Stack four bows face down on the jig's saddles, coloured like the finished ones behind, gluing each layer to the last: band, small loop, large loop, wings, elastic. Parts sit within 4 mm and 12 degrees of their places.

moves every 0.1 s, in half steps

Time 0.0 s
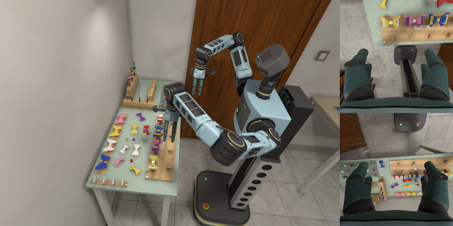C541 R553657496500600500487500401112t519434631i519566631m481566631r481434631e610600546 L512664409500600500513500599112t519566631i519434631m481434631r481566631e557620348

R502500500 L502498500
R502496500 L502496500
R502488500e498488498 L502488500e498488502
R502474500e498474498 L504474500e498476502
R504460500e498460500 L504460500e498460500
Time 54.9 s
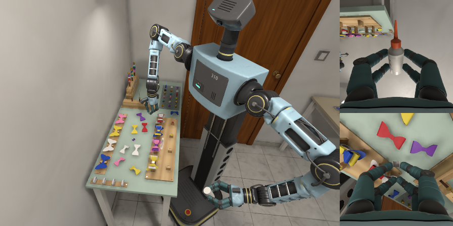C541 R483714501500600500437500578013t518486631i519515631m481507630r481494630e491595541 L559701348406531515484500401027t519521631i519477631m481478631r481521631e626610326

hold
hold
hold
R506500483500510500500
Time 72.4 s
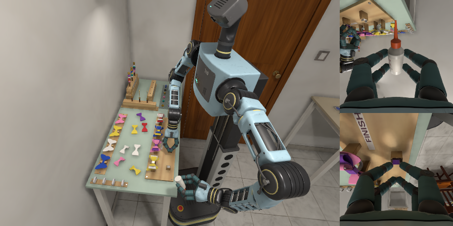C541 R516727430497592460600500491013t518485631i519514631m481506630r481493630e522657526 L527701358417531547451500413027t519521631i519477631m481478631r481521631e582610315

R502504502
R502506502
R502506502
hold
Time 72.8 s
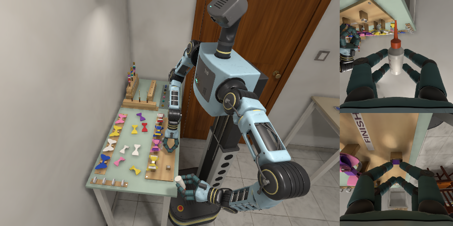C541 R516728430497592460600500491013t518485631i519514631m481506630r481493630e522657526 L527701358417531547451500413027t519521631i519477631m481478631r481521631e582610315

R500502502
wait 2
Rt500502499i500498499m500498499r500502499
Rt500499500i500499500m500501500r500501500
Rt500498500i500502500m500502500r500498500
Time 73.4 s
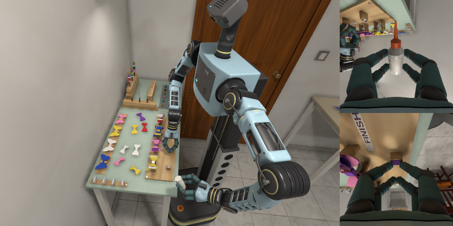C541 R516729430497592460600500491013t518485631i519515631m481507631r481493631e522657525 L528701358417531547451500413027t519521631i519477631m481478631r481521631e582610315

Rt500495500i500504500m500504500r500495500
Rt500493500i500507500m500511500r500489500
Rt500496500i500505500r500489500
Rt500499500i500502500
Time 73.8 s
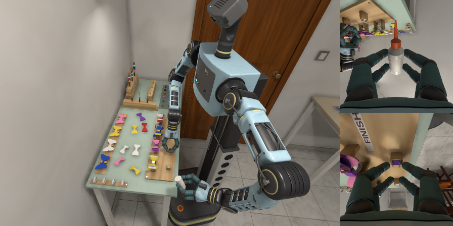C541 R516729430497592460600500491025t518479631i519520631m481515631r481485631e522657525 L527701358417531547451500413027t519521631i519477631m481478631r481521631e582610315

Rm500504500
R502490502500498500500t500501500
R502476502t500501500
R496454502504490502500 L497498512
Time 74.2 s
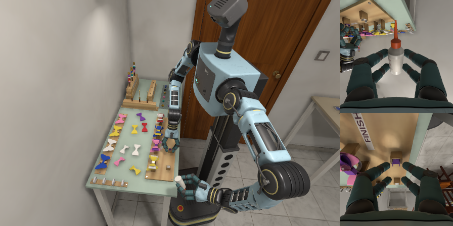C541 R516727430497592460600500492024t518480631i519520631m481519631r481481631e522657526 L528701358417531547451500413027t519521631i519477631m481478631r481521631e582610315

R486434504513480505500 L489498531500502500500
R455432507519468506500 L477498561500504500500
R411446514525460505500 L461500597500506500500
R370464521527456507500 L448500625500508500500
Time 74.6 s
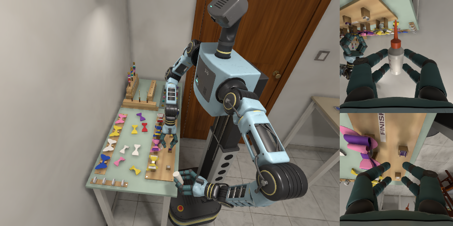C541 R510718431499595468600503506023t518480631i519520631m481519631r481481631e514654524 L524701366418531548450500414027t519521631i519477631m481478631r481521631e581613315

R346480523529454507500e405456460 L438498646500510500500
R336488525529454507500 L437498656500512498500
R334490523529454507500 L436496660500512500500
R339490522527454507500 L438496662500512500500
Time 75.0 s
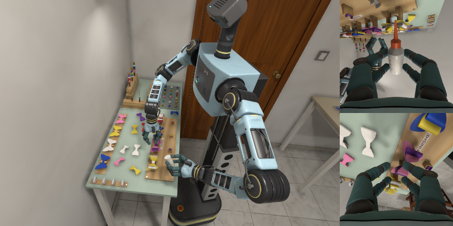C541 R484716435502599484595503532023t518480631i519520631m481519631r481481631e500647517 L514701390420531552445500416027t519521631i519477631m481478631r481521631e577625318

R351490521525456507500 L438496662500512500500
R375492520523464507500 L439498658500512498500e448596558
R405494517517472506500 L441498652500510498500e443590565
R439496511511482505500 L449498633500510498500
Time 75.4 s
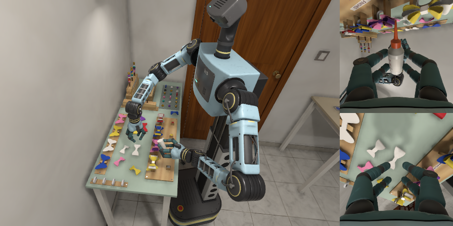C541 R462714438501600498585500552023t518480631i519520631m481519631r481481631e491642508 L503701416424530557440500420027t519521631i519477631m481478631r481521631e569640327

L461498603
R488498503 L475498567498506500500
L488498536
hold
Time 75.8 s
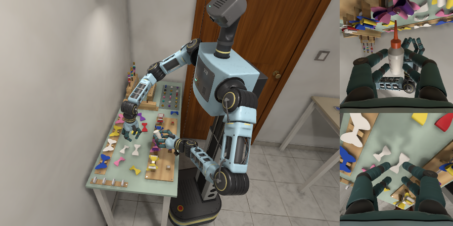C541 R458714439501600500583500556023t518480631i519520631m481519631r481481631e490640506 L498701430426531560437500422027t519521631i519477631m481478631r481521631e563648334

L500500504
hold
hold
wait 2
R504500502
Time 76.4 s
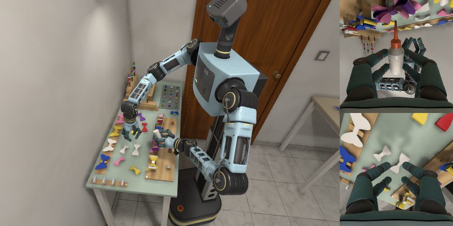C541 R458714439500600500583500556023t518480631i519520631m481519631r481481631e490640506 L498701430426531560437500422027t519521631i519477631m481478631r481521631e563648334

hold
R504498500
hold
hold
B500500504
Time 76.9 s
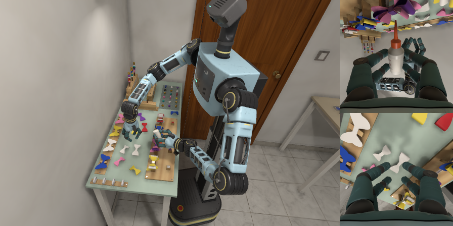C541 R458714439500600500583500556023t518480631i519520631m481519631r481481631e490640506 L498701430426531560437500422027t519521631i519477631m481478631r481521631e563648334

R502500502 B500500516
B500500533
B500500549
B500500560
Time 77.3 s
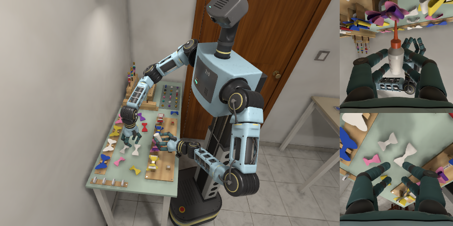C541 R459714429500600500578500563023t518480631i519520631m481519631r481481631e485640498 L499701424421531553444500417027t519521631i519477631m481478631r481521631e573648334

B499501566
B499501567
B500500562
B500500551
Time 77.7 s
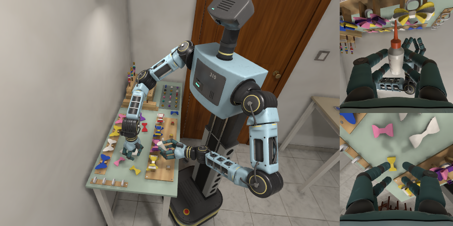C541 R464714407500600500564500577023t518480631i519520631m481519631r481481631e476640480 L505701409412531537461500408027t519521631i519477631m481478631r481521631e594648336

B500500537
B500500520
hold
hold
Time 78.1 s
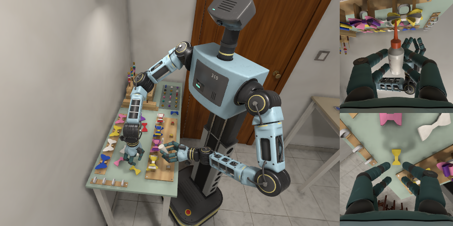C541 R467714399500600500559500581023t518480631i519520631m481519631r481481631e474640473 L507701404410531531468500405027t519521631i519477631m481478631r481521631e602648337

hold
hold
hold
Rt500493500i500507500m500508500r500492500
hold
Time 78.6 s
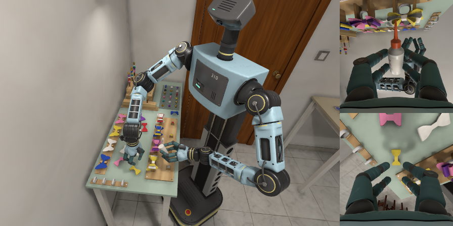C541 R467714399500600500559500581029t518477631i519523631m481522631r481478631e474640473 L507701404410531531468500405027t519521631i519477631m481478631r481521631e601648337

Rt500494500
hold
R502502502 L502504502
R502518502 L502522502
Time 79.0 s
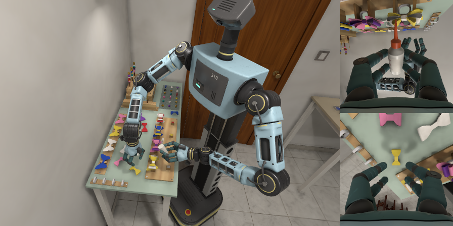C541 R467714399500600500559500581037t518473631i519527631m481527631r481473631e474640473 L507701404410531531468500405027t519521631i519477631m481478631r481521631e601648337

R500542502 L500544502
R500574502 L500566502
R498596502 L500576504
R500598502 L502568502
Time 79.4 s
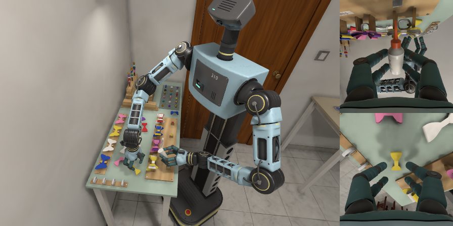C541 R467727399501600500559499581037t518473631i519527631m481527631r481473631e477643470 L507712405410531531468500405027t519521631i519477631m481478631r481521631e599651341

R500588502 L502550502
R500566502 L502528502
R502546502
R502526502
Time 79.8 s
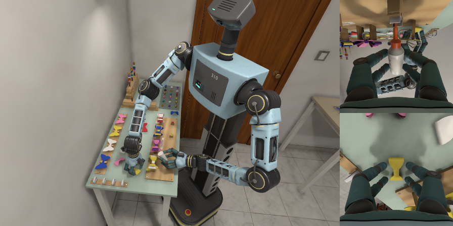C541 R467738399501600500559499581037t518473631i519527631m481527631r481473631e481647466 L507717405410531531468500405027t519521631i519477631m481478631r481521631e598654343

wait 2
R500500502
hold
Rt500501500i500498500m500499500
Rt500505500i500494500m500495500r500504500
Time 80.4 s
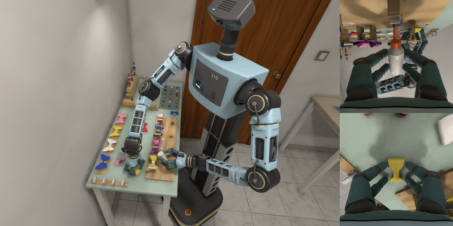C541 R467739399500600500559500581036t518474631i519526631m481527631r481473631e482647465 L507717405410531531468500405027t519521631i519477631m481478631r481521631e598654343

hold
Rt500505500i500494500m500495500r500504500
Rt500504500i500495500m500495500r500504500
Ri500497500r500504500
Rt500501500m500499500r500500501
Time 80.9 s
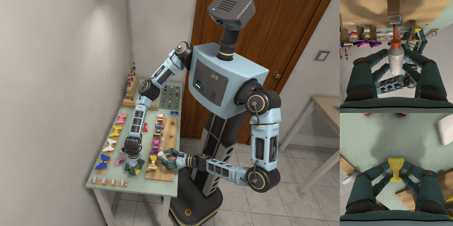C541 R467739399500600500559500581025t518479631i519521632m481521631r481477631e482647465 L507717405410531531468500405027t519521631i519477631m481478631r481521631e598654343

Rt500503499i500494498m500495499r500504499
hold
R500490502 L502488502
R500474502r500504499 L502470502
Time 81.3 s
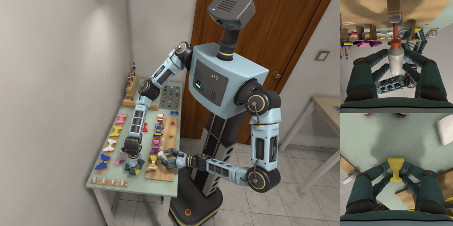C541 R467738399500600500559500581024t518480631i519520631m481521631r481477631e482647465 L507716405410531531468500405027t519521631i519477631m481478631r481521631e598654343

R500452502500506500500 L517452488500498500500
R502432500500516500500 L539442467500496500500
R512410503500534500500 L570448440500492500500
R530390503500552500500 L593464417500488502500
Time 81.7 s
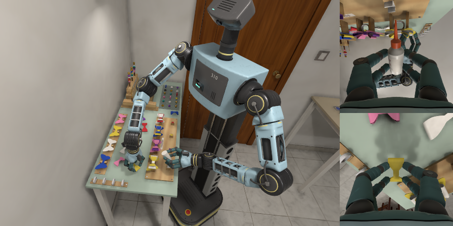C541 R467727399500600500568500574024t518480631i519519631m481521631r481477631e478645469 L514708398410532528470500405027t519521631i519477631m481478631r481521631e604648338

R567396506500562500500 L610478403500486502500
R608422508502566500500 L619486396500484502500
R642456512502564500500 L617488398502484502500
R660480512502564498500 L612488403502486502500
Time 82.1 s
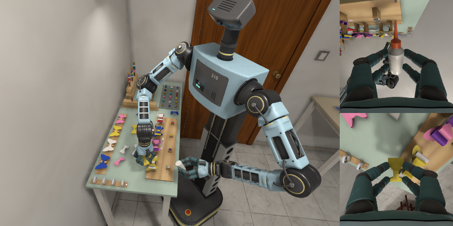C541 R484715400499600500589501545024t518480631i519519631m481521631r481477631e478645475 L532705381407532520479500402027t519521631i519477631m481478631r481521631e616635331

R667498513500562498500 L594490421502488502500
R667510513500562498500 L572492440500492502500
R640534512500560498500 L546496463
R598566511500560498500 L524498481
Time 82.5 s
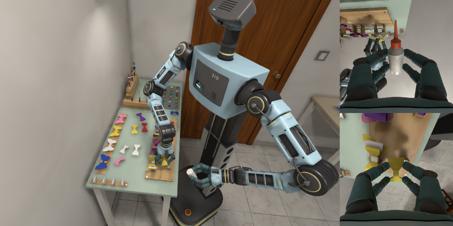C541 R509717402500600500599500512024t518480631i519519631m481521631r481477631e487654475 L544704371406531517483500401027t519521631i519477631m481478631r481521631e622625328

R555580508500550500500 L509498493500498500500
R527576505500534500500
R510554503
hold
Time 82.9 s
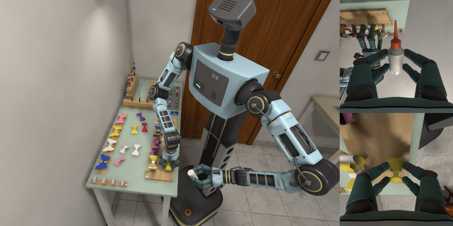C541 R514728402500600501600500493024t518480631i519519631m481521631r481477631e494658474 L544704371406531516483501401027t519521631i519477631m481478631r481521631e622624328

hold
L500500504
hold
hold
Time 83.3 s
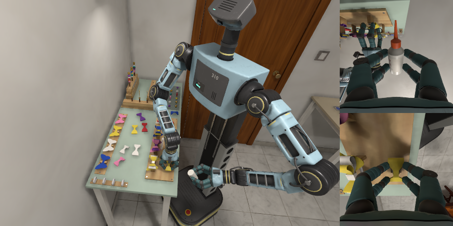C541 R514730402500600500600500493024t518480631i519519631m481521631r481477631e495658474 L544704371406531516484501401027t519521631i519477631m481478631r481521631e622624328

R500508502498500502500
R500516500
R500522502e497496492
R500520502498500502500e493494489
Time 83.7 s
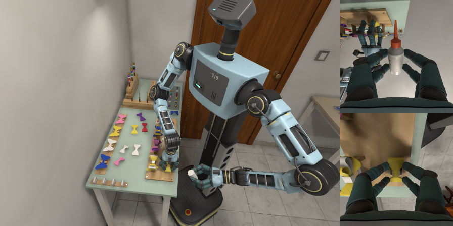C541 R514732402499600500600501493024t518480631i519519631m481521631r481477631e495659474 L544704371406531516484501401027t519521631i519477631m481478631r481521631e622625328

R500514502e491494491
hold
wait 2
Ri500497499m500497499
Rt500501500i500499500m500499500r500501500 L500498502
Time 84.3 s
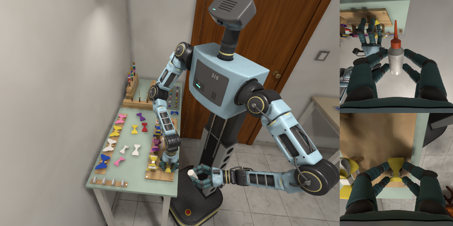C541 R514734402498600499600502493024t518480631i519520631m481521631r481477631e494658473 L544704371406531516483501401027t519521631i519477631m481478631r481521631e622625328

Rt500499500i500501500m500501500r500499500
Rt500496500i500503500m500503500r500496500
Rt500494500i500505500m500505500r500495500
Rt500494500i500507500m500506500r500495500
Rt500497500i500505500m500504500r500498500
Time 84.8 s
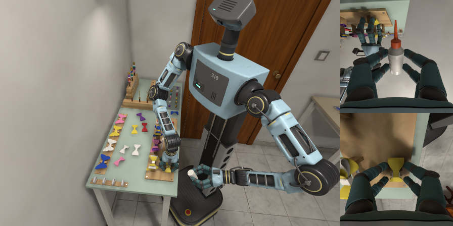C541 R514734402498600499600502493034t518474631i519524631m481525631r481473631e494658473 L544704371406531516483501401027t519521631i519477631m481478631r481521631e622624328

hold
R500496504
R500484502500502500500
R500464502
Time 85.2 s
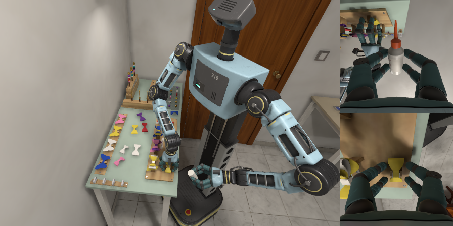C541 R514733402498600499600502493038t518473631i519527631m481527631r481472631e494658473 L544704371406531516483501401027t519521631i519477631m481478631r481521631e622624328

R498436502500508500500
R488414503500514500500 L499500506
R447414510500522500500 L492500521500502500500
R401430517500528498500 L480502540500504500500
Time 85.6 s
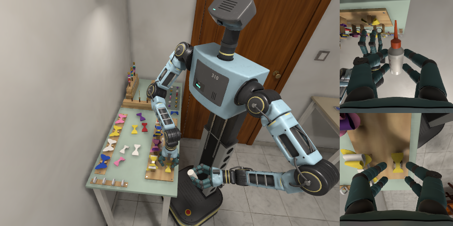C541 R512721402498600499599502486038t518473631i519527631m481527631r481472631e491656475 L544705371406531516483501401027t519521631i519477631m481478631r481521631e622625328

R362456526502530498500 L462506573498508500500e477542509
R342478528502530498500 L447508603498512500500
R334492529500530500500 L434510626500516500500
R332496529500528500500 L429510641500518500500
